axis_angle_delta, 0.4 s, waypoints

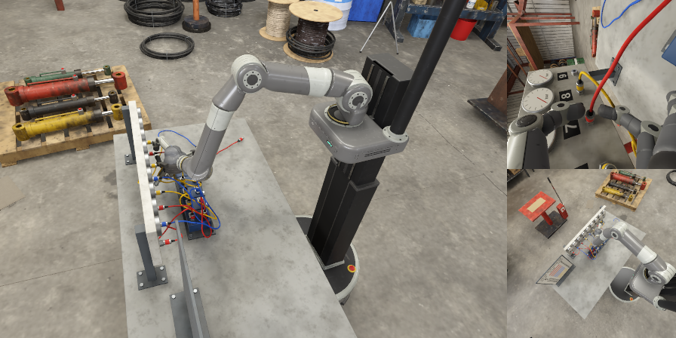R 742 -274 1001, 46 -84 -30, 2 34 -94, 20, tips 0 -22 158, 30 124 157, 0 21 160, -30 127 154. Base. Camera 836 868 1989, -32 -65 -69, -93 37 8

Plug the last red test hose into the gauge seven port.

position: -2.3 1.0 4.0; rotation: -0.51 -0.38 -0.77 0.3; gripper: 1.8; thumb: 0.0 0.1 0.0; index: 0.0 0.1 -0.1; middle: 0.0 -0.1 0.0; ring: 0.0 0.3 -0.3
base: 0.0 0.0 0.0
